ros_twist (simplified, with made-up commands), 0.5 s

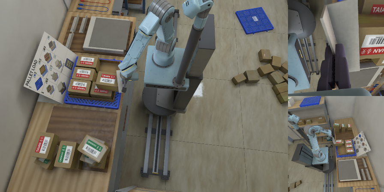R 296 293 246, 17 1 -98, 95 25 17, 2. Base. Camera 120 855 1391, 4 -39 -92, -99 -10 0

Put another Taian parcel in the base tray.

twist: {linear: {x: -0.011, y: 0.051, z: -0.024}, angular: {x: 0.00, y: -0.09, z: -0.52}}
gripper: {position: 0.000}
cmd_vel: {linear: {x: 0.000, y: 0.000}, angular: {z: 0.000}}
